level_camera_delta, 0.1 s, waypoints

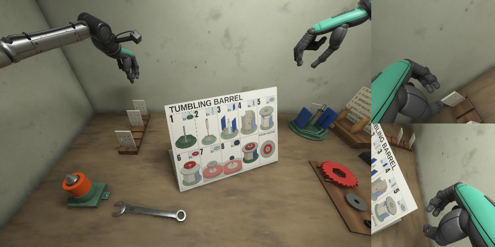R 382 138 453, -2 100 1, -81 -2 58, 21, tips 14 29 124, 23 65 125, 7 65 125, -10 40 66, -21 39 59. L -221 237 571, 1 100 6, -6 6 -100, 21, tips 15 -29 125, 24 -65 125, 6 -65 125, -10 -40 66, -22 -39 59. Base. Head 0 36. Camera 497, 0 65 76, 100 0 0

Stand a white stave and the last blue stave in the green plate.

R499499500499500500499t500500500i500500499m500500500r500500499l500500500 L474604524505494500500t500500500i500500500m500500500r500500500l500499500 B500501500 E500498
